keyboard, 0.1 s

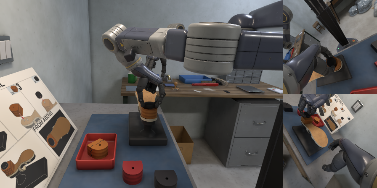R 76 173 841, 0 100 0, -84 0 -54, 66, tips 15 6 124, 24 87 125, 6 87 125, -10 40 66, -21 39 60. L 38 217 578, -1 100 0, -98 -1 -20, 30, tips 14 -25 124, 24 -70 125, 6 -70 126, -10 -42 56, -22 -42 51. Base. Camera 1252, 1 31 95, 100 -4 0

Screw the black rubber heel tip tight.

L> x15 thumb 0 6 1 index 1 -5 0 middle 0 -4 1
